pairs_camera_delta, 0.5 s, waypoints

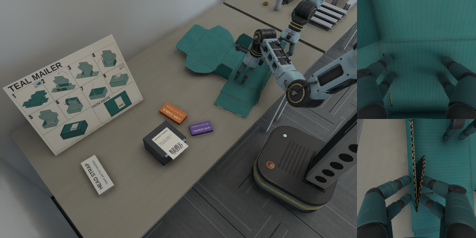R 481 -305 1220, -32 76 57, -83 -52 22, 12, tips 19 -16 128, 19 12 127, -19 10 126, -19 -16 128. L 311 -217 1192, -15 49 86, 55 -69 48, 81, tips 19 48 131, 19 -49 131, -19 -49 131, -19 49 131. Base. Camera 1619, -1 -58 -81

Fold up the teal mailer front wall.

R: position x=+0 y=+12 z=-8 rotation rx=-0.1 ry=-0.1 rz=+0.0 grip=+18 thumb thumb_x=+0 thumb_y=-5 thumb_z=+3 index index_x=+0 index_y=+14 index_z=+6 middle middle_x=+0 middle_y=+10 middle_z=+5 ring ring_x=+0 ring_y=-9 ring_z=+5 | L: position x=+0 y=+5 z=+6 rotation rx=+0.2 ry=-0.2 rz=+0.1 grip=+1 thumb thumb_x=+0 thumb_y=+0 thumb_z=+0 index index_x=+0 index_y=+0 index_z=+0 middle middle_x=+0 middle_y=+15 middle_z=+1 ring ring_x=+0 ring_y=-9 ring_z=+1 | base forward=+0 left=+0 turn_left=+0.0
